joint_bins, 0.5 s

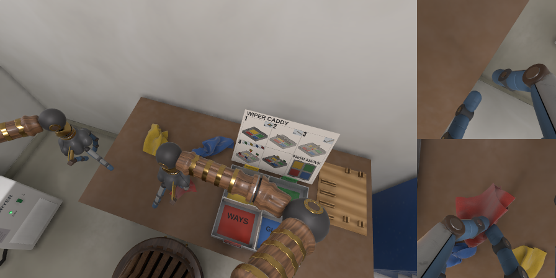R joints 40 64 -109 119 58 -87 20, 487 -56 185, 0 1 -100, 44 90 0, 0, tips 0 -8 178, 129 0 171, 1 10 178, -116 0 177. L joints 82 69 -116 116 59 -78 27, 498 402 147, -1 0 -100, -97 25 1, 30, tips 0 25 179, 146 0 157, 0 -25 179, -144 0 159. Torso joints 589. Base. Camera 257 -259 1090, 45 15 -88, 31 -95 0

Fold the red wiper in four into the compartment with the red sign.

149 126 131 145 127 116 164 0 128 128 128 128 128 128 128 128 128 128 128 128 128 128 128 128 128 128 128 39 128 128 128 128 128 128 128 128 128 128 128 128 128 128 128 128
